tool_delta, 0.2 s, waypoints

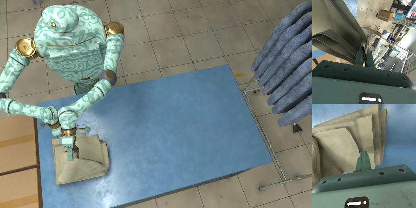R -458 1421 420, 25 89 -37, -24 43 87, 0. L -342 1179 254, 1 64 -77, 15 -76 -63, 6. Base. Camera 1497, 5 91 42, 100 -6 0

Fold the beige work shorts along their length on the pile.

R500502504500500500500 L500500500500500500501
